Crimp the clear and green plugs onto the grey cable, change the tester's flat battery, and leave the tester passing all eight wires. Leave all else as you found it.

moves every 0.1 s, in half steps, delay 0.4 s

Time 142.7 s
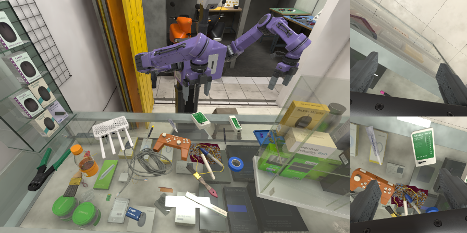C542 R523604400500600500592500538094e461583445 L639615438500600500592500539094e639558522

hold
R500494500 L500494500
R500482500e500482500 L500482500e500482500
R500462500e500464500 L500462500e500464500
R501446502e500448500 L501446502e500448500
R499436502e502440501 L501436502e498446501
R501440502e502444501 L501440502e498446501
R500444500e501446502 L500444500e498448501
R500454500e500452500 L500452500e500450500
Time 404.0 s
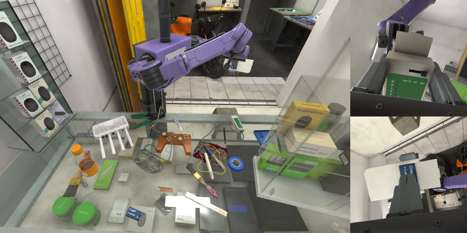C542 R574583442529572563409499542000e480570386 L574586446463454420480589458063e592607574

R506504515
R504500514
R504496514
R504492514
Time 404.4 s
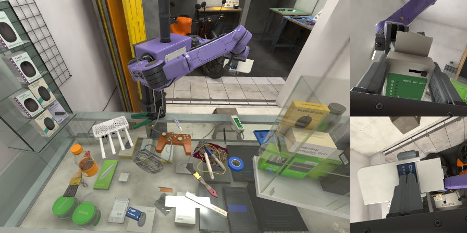C542 R576585446530571564409500542000e482570387 L575586446463453420480588458063e592607574

R504490514
R504492514
R504494514
R502498508
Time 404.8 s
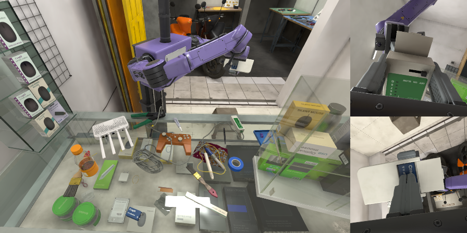C542 R576585447530571563409500542000e483569388 L575586447463453420480588457063e592607575

R498494501
R493490489504500499500
R489488480507500496500e486514487
R487488473513500494540e478524481
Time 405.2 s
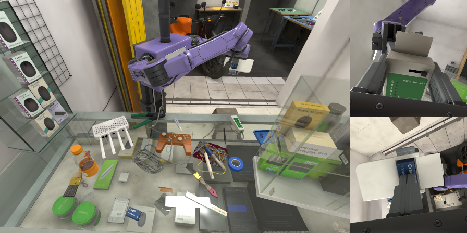C542 R577584448529572563409500542000e484569388 L575586447463453420480588457063e592607575

R486496471522500490540e470544471
R486504471531500486536
R487514473537500482500
R487520474535500483500
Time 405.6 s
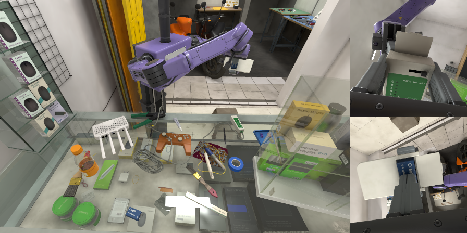C542 R575582446530570565409500542000e483569387 L574586446463453420480588458063e592607574

R491516482524500490500
R496508493513500494500
hold
hold
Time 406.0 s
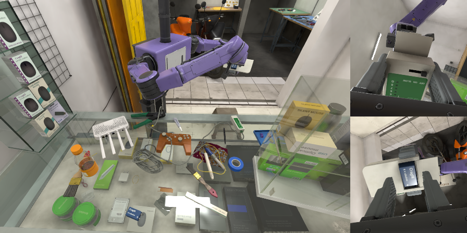C542 R573583440535553577409500542045e477578382 L574586446463454420480589458063e592607574

hold
hold
hold
R503506510
